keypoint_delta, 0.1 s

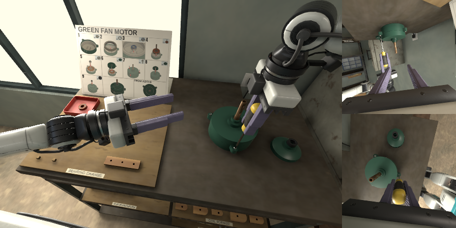R 216 360 274, -1 100 0, -14 0 -99, 29. L 7 310 297, 93 6 35, -35 0 94, 60. Base. Head 12 49. Camera 535, 0 75 66, 100 0 0

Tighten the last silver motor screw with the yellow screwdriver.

R500502500496500471504500529 L500500500500500500500500500 B500500500
